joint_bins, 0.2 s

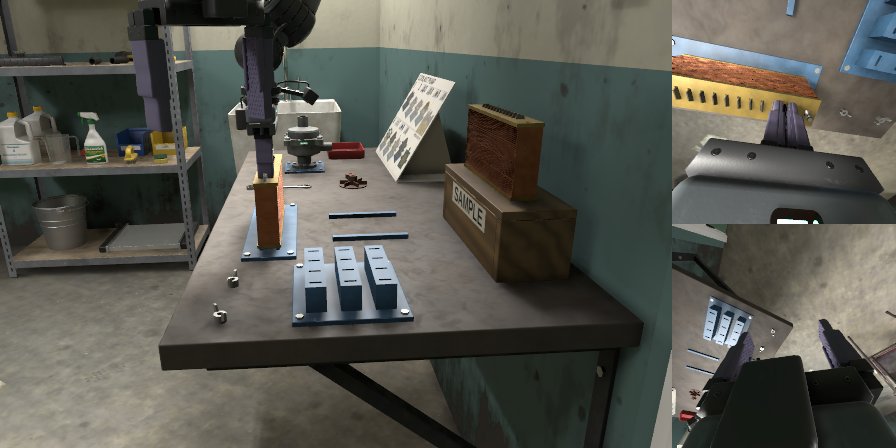R joints 16 -8 -32 86 7 -104 25, 463 2 315, 0 0 -100, 0 -100 0, 94. L joints 25 66 -106 113 -16 -45 -22, 109 307 148, 0 0 -100, 77 -64 0, 7. Torso joints 760. Base. Camera 903 -254 374, -69 64 -33, 68 73 -2

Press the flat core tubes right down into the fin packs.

128 128 128 128 128 128 128 255 128 128 128 128 128 128 128 22 128 128 128 128
